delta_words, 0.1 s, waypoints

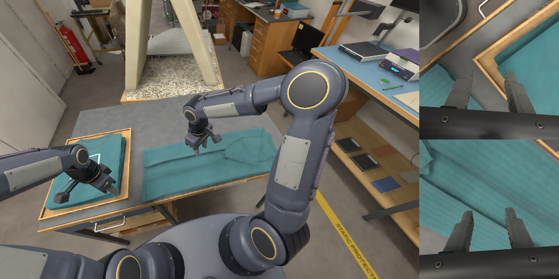R -38 559 383, 1 100 0, -60 0 -80, 39. L -374 586 221, 1 100 0, -90 1 44, 39. Base. Head -15 52. Camera 1511, 0 79 61, 100 0 0

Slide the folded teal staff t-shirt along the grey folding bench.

R left 59 down 18 away 12 cw 3 L right 20 down 12 away 1 ccw 8 tipright 1 B500499500 E504500
